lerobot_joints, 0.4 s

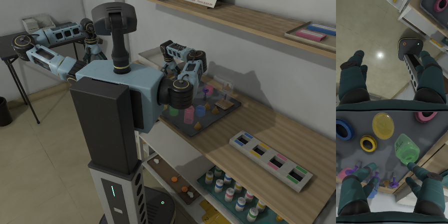R joints 93 5 -101 58 86 -75 -30, 604 -8 145, 24 -2 -97, 8 100 0, 63, tips 19 -40 131, 19 39 131, -19 39 131, -19 -40 131. L joints 21 107 -3 129 -65 94 -54, 329 342 289, 0 0 -100, 0 -100 0, 112, tips 19 66 131, 19 -66 131, -19 -66 131, -19 66 131. Torso joints 722. Base. Camera -639 -441 893, 73 27 -62, 34 -94 0
{"right_j1.pos": 92.8, "right_j2.pos": 4.5, "right_j3.pos": -101.2, "right_j4.pos": 58.4, "right_j5.pos": 85.9, "right_j6.pos": -74.8, "right_j7.pos": -30.1, "right_grip.pos": 57, "right_thumb_x.pos": 18.6, "right_thumb_y.pos": -40.1, "right_thumb_z.pos": 131.0, "right_index_x.pos": 18.6, "right_index_y.pos": 39.4, "right_index_z.pos": 131.1, "right_middle_x.pos": -18.6, "right_middle_y.pos": 39.5, "right_middle_z.pos": 131.1, "right_ring_x.pos": -18.6, "right_ring_y.pos": -40.0, "right_ring_z.pos": 130.8, "left_j1.pos": 21.4, "left_j2.pos": 107.2, "left_j3.pos": -2.8, "left_j4.pos": 128.8, "left_j5.pos": -65.3, "left_j6.pos": 94.4, "left_j7.pos": -53.9, "left_grip.pos": 100, "left_thumb_x.pos": 18.6, "left_thumb_y.pos": 66.1, "left_thumb_z.pos": 131.1, "left_index_x.pos": 18.6, "left_index_y.pos": -66.1, "left_index_z.pos": 131.0, "left_middle_x.pos": -18.6, "left_middle_y.pos": -66.1, "left_middle_z.pos": 131.0, "left_ring_x.pos": -18.6, "left_ring_y.pos": 66.1, "left_ring_z.pos": 131.0, "t1.pos": 722.0, "forward.pos": 0.0, "left.pos": 0.0, "turn_left.pos": 0.0}

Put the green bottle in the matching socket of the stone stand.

{"right_j1.pos": 91.7, "right_j2.pos": 3.9, "right_j3.pos": -98.2, "right_j4.pos": 58.2, "right_j5.pos": 87.9, "right_j6.pos": -74.6, "right_j7.pos": -50.6, "right_grip.pos": 57, "right_thumb_x.pos": 18.6, "right_thumb_y.pos": -40.3, "right_thumb_z.pos": 131.0, "right_index_x.pos": 18.6, "right_index_y.pos": 39.7, "right_index_z.pos": 131.1, "right_middle_x.pos": -18.6, "right_middle_y.pos": 39.7, "right_middle_z.pos": 131.1, "right_ring_x.pos": -18.6, "right_ring_y.pos": -39.6, "right_ring_z.pos": 131.1, "left_j1.pos": 21.3, "left_j2.pos": 107.2, "left_j3.pos": -2.7, "left_j4.pos": 128.8, "left_j5.pos": -65.3, "left_j6.pos": 94.4, "left_j7.pos": -53.9, "left_grip.pos": 100, "left_thumb_x.pos": 18.6, "left_thumb_y.pos": 66.1, "left_thumb_z.pos": 131.1, "left_index_x.pos": 18.6, "left_index_y.pos": -66.1, "left_index_z.pos": 131.0, "left_middle_x.pos": -18.6, "left_middle_y.pos": -66.1, "left_middle_z.pos": 131.0, "left_ring_x.pos": -18.6, "left_ring_y.pos": 66.1, "left_ring_z.pos": 131.0, "t1.pos": 722.0, "forward.pos": 0.0, "left.pos": 0.1, "turn_left.pos": 0.0}
